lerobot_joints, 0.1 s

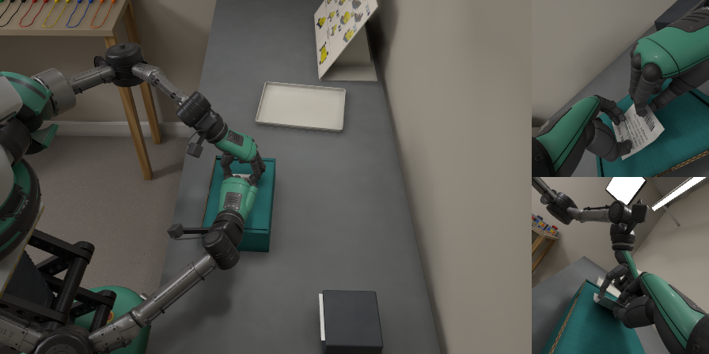R joints 70 17 -55 74 118 -48 -61, 569 128 113, 4 68 -73, 8 73 68, 0, tips 15 41 124, 17 54 125, 7 45 63, -10 43 56, -22 42 51. L joints 90 55 -73 107 59 -77 52, 573 193 91, -2 0 -100, -100 0 2, 35, tips 15 -21 124, 24 -71 125, 7 -71 125, -10 -40 66, -21 -39 60. Torso joints 203. Base. Camera 699 -610 973, -6 68 -73, 100 7 -1
{"right_j1.pos": 69.7, "right_j2.pos": 17.5, "right_j3.pos": -55.0, "right_j4.pos": 73.8, "right_j5.pos": 117.6, "right_j6.pos": -47.6, "right_j7.pos": -60.7, "right_grip.pos": 0, "right_thumb_x.pos": 14.9, "right_thumb_y.pos": 41.0, "right_thumb_z.pos": 123.5, "right_index_x.pos": 16.6, "right_index_y.pos": 54.0, "right_index_z.pos": 124.6, "right_middle_x.pos": 6.8, "right_middle_y.pos": 45.1, "right_middle_z.pos": 62.7, "right_ring_x.pos": -9.9, "right_ring_y.pos": 43.0, "right_ring_z.pos": 55.7, "right_little_x.pos": -21.8, "right_little_y.pos": 41.7, "right_little_z.pos": 50.9, "left_j1.pos": 90.3, "left_j2.pos": 54.9, "left_j3.pos": -73.4, "left_j4.pos": 107.5, "left_j5.pos": 59.4, "left_j6.pos": -77.3, "left_j7.pos": 52.2, "left_grip.pos": 36, "left_thumb_x.pos": 15.2, "left_thumb_y.pos": -21.1, "left_thumb_z.pos": 124.4, "left_index_x.pos": 23.5, "left_index_y.pos": -70.6, "left_index_z.pos": 124.9, "left_middle_x.pos": 6.6, "left_middle_y.pos": -71.2, "left_middle_z.pos": 124.9, "left_ring_x.pos": -9.6, "left_ring_y.pos": -40.2, "left_ring_z.pos": 65.9, "left_little_x.pos": -21.5, "left_little_y.pos": -38.7, "left_little_z.pos": 59.5, "t1.pos": 203.0, "forward.pos": 0.0, "left.pos": 0.0, "turn_left.pos": 0.0}

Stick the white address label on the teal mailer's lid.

{"right_j1.pos": 69.7, "right_j2.pos": 17.6, "right_j3.pos": -54.9, "right_j4.pos": 73.9, "right_j5.pos": 117.7, "right_j6.pos": -47.8, "right_j7.pos": -60.8, "right_grip.pos": 0, "right_thumb_x.pos": 14.9, "right_thumb_y.pos": 38.0, "right_thumb_z.pos": 123.5, "right_index_x.pos": 15.6, "right_index_y.pos": 57.0, "right_index_z.pos": 124.6, "right_middle_x.pos": 6.8, "right_middle_y.pos": 45.2, "right_middle_z.pos": 62.6, "right_ring_x.pos": -10.2, "right_ring_y.pos": 42.4, "right_ring_z.pos": 56.0, "right_little_x.pos": -21.3, "right_little_y.pos": 41.3, "right_little_z.pos": 51.2, "left_j1.pos": 90.0, "left_j2.pos": 54.5, "left_j3.pos": -73.8, "left_j4.pos": 106.8, "left_j5.pos": 59.8, "left_j6.pos": -77.3, "left_j7.pos": 51.7, "left_grip.pos": 39, "left_thumb_x.pos": 15.4, "left_thumb_y.pos": -21.0, "left_thumb_z.pos": 124.4, "left_index_x.pos": 24.5, "left_index_y.pos": -74.4, "left_index_z.pos": 126.7, "left_middle_x.pos": 6.6, "left_middle_y.pos": -74.0, "left_middle_z.pos": 125.8, "left_ring_x.pos": -9.6, "left_ring_y.pos": -40.2, "left_ring_z.pos": 66.0, "left_little_x.pos": -21.7, "left_little_y.pos": -39.3, "left_little_z.pos": 59.1, "t1.pos": 202.6, "forward.pos": 0.0, "left.pos": 0.0, "turn_left.pos": 0.0}
